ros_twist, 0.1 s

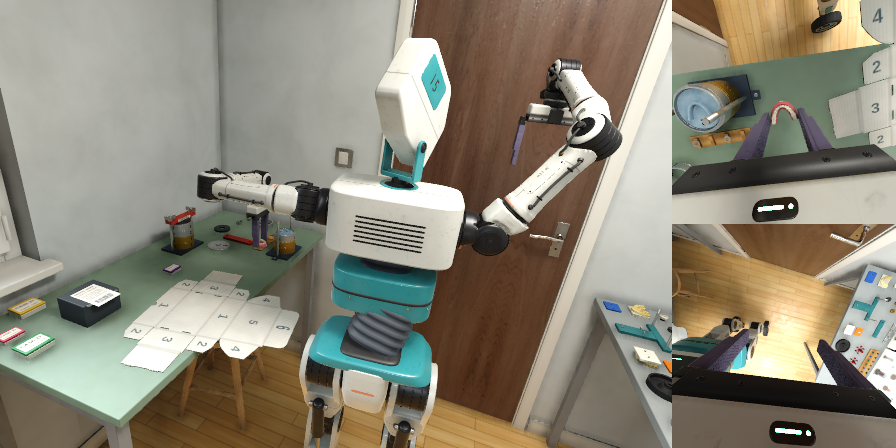R 330 -385 1358, 0 0 -100, 0 -100 0, 128. L 374 526 904, 0 0 -100, -99 10 0, 52. Base. Camera -908 -50 1566, 91 19 -38, 24 -97 9

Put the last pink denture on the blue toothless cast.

right_twist: {linear: {x: 0.000, y: 0.000, z: 0.000}, angular: {x: 0.00, y: 0.00, z: 0.00}}
right_gripper: {position: 0.128}
left_twist: {linear: {x: 0.201, y: 0.063, z: 0.071}, angular: {x: 0.01, y: 0.02, z: -0.04}}
left_gripper: {position: 0.046}
cmd_vel: {linear: {x: 0.000, y: 0.000}, angular: {z: 0.00}}
